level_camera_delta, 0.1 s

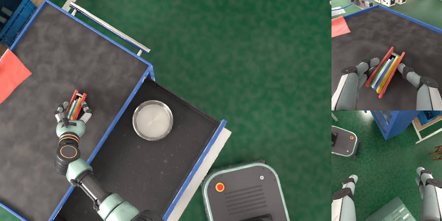R 535 955 378, -36 93 4, -50 -23 84, 126, tips 0 -75 146, 12 74 147, -12 74 147. L -319 1134 150, -11 65 75, 99 1 14, 42, tips 0 33 146, 12 -24 147, -12 -29 147. Camera 2117, -1 99 12, 100 1 0

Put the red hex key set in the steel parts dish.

R500500500500500500500 L500501500500500500497t500501500i500507500m500498500
